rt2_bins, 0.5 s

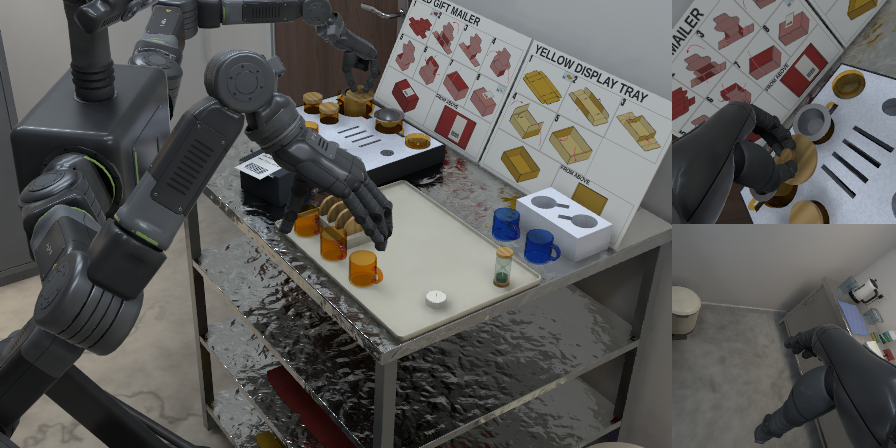R 428 -356 415, 0 0 -100, 100 0 0, 96, tips 15 -12 123, 21 106 124, 4 106 125, -13 107 122, -28 104 102. L 356 688 139, 0 0 -100, -93 -37 0, 11, tips 14 -34 124, 24 -60 125, 6 -60 125, -10 -43 57, -22 -42 52. Base. Camera 550 -1325 1036, -10 84 -53, 99 12 0

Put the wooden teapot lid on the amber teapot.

0 128 128 128 128 128 128 0 128 128 128 128 128 128 128 128 128 128 128 128 128 128 128 113 186 119 127 128 133 255 128 127 128 127 129 128 128 129 128 128 128 127 128 128 128 128 128 128
